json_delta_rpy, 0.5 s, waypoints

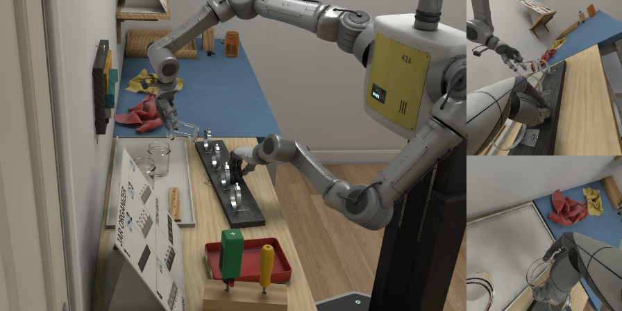R 562 -559 117, -18 41 -89, -5 -91 -41, 39, tips 12 12 134, 17 86 135, 7 48 67, -11 46 60. L 417 -306 33, 9 -25 -96, -31 91 -26, 0, tips 19 -55 132, 24 -62 136, 6 -48 132, -11 -55 131. Camera 1207 1177 968, -41 -79 -46, -90 43 6

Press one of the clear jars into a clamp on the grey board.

{"right": {"position": {"x": -15.5, "y": 3.3, "z": -29.1}, "rotation": {"roll": -0.6, "pitch": 2.0, "yaw": -0.4}, "grip": 0.23, "thumb": {"thumb_x": 1.9, "thumb_y": 31.6, "thumb_z": -6.1}, "index": {"index_x": 2.2, "index_y": -29.2, "index_z": -7.0}, "middle": {"middle_x": 0.0, "middle_y": 0.0, "middle_z": -0.1}, "ring": {"ring_x": 0.0, "ring_y": -0.4, "ring_z": 0.1}}, "left": {"position": {"x": -0.1, "y": 0.3, "z": -5.0}, "rotation": {"roll": 0.4, "pitch": 0.1, "yaw": 0.1}, "thumb": {"thumb_x": 1.7, "thumb_y": -20.7, "thumb_z": -11.3}, "index": {"index_x": -2.6, "index_y": 19.9, "index_z": -8.4}, "middle": {"middle_x": 0.0, "middle_y": 1.5, "middle_z": -0.5}}}
